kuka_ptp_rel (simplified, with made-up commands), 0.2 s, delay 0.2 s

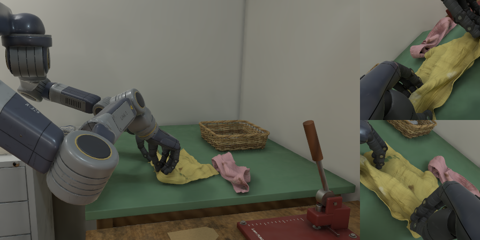R joints 5 60 -80 89 34 -65 56, 457 148 46, -5 17 -98, 87 50 4, 0, tips 16 38 125, 22 50 125, 5 48 126, -13 47 122, -27 49 109. L joints 105 66 -118 114 40 -18 18, 440 309 24, 37 -9 -93, -90 20 -38, 35, tips 15 -22 124, 21 -73 126, 4 -72 125, -13 -73 122, -28 -74 109. Torso joints 524. Base. Camera 471 -773 385, 4 98 -21, 100 -4 2

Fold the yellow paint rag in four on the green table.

R: PTP_REL {A1 0.23, A2 0.08, A3 -0.88, A4 1.02, A5 -2.01, A6 -2.58, A7 1.19}
R: GRIP(0.5)
L: GRIP(40.8)
